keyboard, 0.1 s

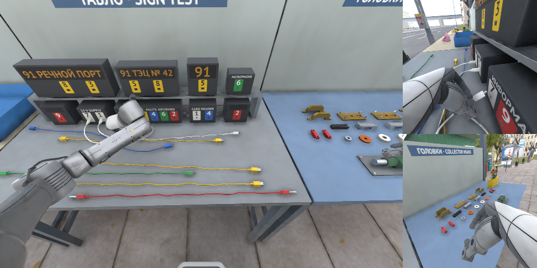R 559 388 312, -27 77 58, 91 0 42, 14, tips 16 29 123, 18 73 123, 7 47 80, -11 44 71. L -405 582 615, -10 87 49, 98 0 19, 0, tips 18 -42 123, 19 -57 123, 7 -49 67, -11 -47 60. Base. Head 0 46. Camera 1434, 0 72 69, 100 0 0

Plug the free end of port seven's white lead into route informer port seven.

L> thumb -1 8 2 index -1 -8 2 middle 0 1 3 ring 0 1 3
